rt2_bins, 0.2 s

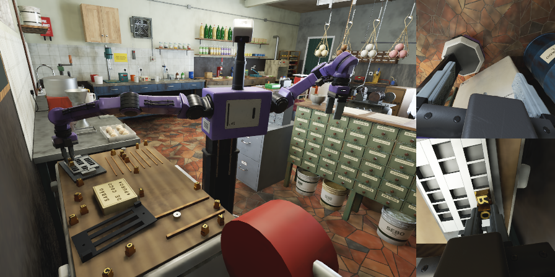R -52 -839 67, 0 0 -100, 43 -90 0, 17. L 400 290 338, 1 0 -100, 87 -50 1, 94. Base. Camera 1085 -561 562, -87 34 -36, 35 94 3

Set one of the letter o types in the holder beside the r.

0 128 128 123 128 128 128 255 128 128 128 128 128 128 0 128 128 128
